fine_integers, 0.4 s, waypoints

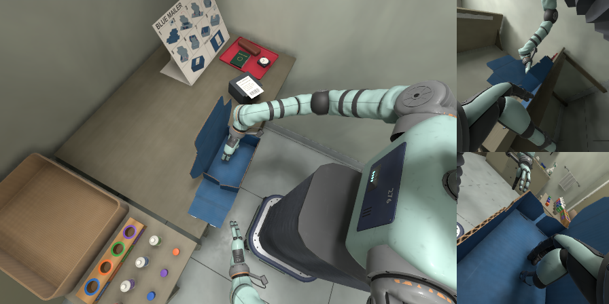R 479 -67 764, 0 0 -100, 15 99 0, 22, tips 13 21 104, 17 56 104, 3 55 105. L 317 203 747, 33 -43 -84, -50 68 -54, 81, tips 12 10 103, 18 -85 105, 3 -89 105. Base. Camera 354 274 1574, 16 -40 -91, -89 -46 5
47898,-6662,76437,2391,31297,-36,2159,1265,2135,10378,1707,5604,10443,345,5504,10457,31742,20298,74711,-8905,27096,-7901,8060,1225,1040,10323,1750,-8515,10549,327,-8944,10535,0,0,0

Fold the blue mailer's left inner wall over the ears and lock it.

47803,-6724,75448,2381,31332,39,0,1391,3866,9972,1707,4604,10243,346,5104,10374,33468,19841,70005,-9179,26353,-9022,8060,1229,1052,10349,1764,-8886,10382,333,-8962,10532,-21,7,3
